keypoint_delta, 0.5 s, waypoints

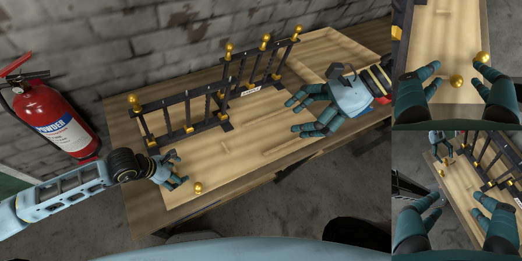R 249 342 265, -57 82 6, 10 0 100, 59, tips 18 -38 131, 19 37 131, -19 38 131, -19 -38 131. L -62 592 224, 53 82 24, 41 0 -91, 57, tips 18 37 131, 19 -37 131, -19 -37 131, -19 37 131. Base. Head -6 56. Camera 696, 0 83 55, 100 0 0

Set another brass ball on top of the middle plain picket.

R501501500498498496499498505t500500500i500500500m500501500r500500500 L501528500487501527512501471t500482499i500520498m500519498r500481498 B500500500
